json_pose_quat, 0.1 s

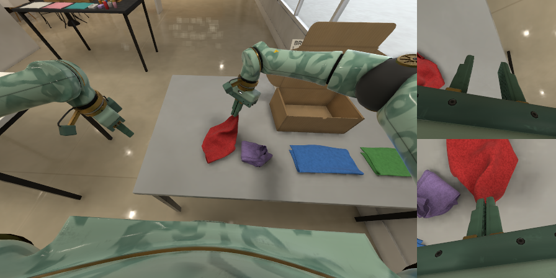R 549 -85 157, -9 15 -98, 67 74 5, 2. L 411 307 193, 13 -12 -98, 58 81 -3, 39. Base. Head 3 56. Camera 132 4 576, 56 3 -83, 5 -100 0
{"right": {"position": [0.549, -0.085, 0.157], "rotation": [0.070, -0.359, -0.929, -0.054], "gripper": 0.002}, "left": {"position": [0.411, 0.307, 0.193], "rotation": [0.080, 0.303, 0.949, -0.040], "gripper": 0.039}, "base": [0.000, 0.000, 0.000], "head": [0.052, 0.980]}

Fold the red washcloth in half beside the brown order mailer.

{"right": {"position": [0.560, -0.100, 0.139], "rotation": [0.068, -0.358, -0.930, -0.054], "gripper": 0.000}}
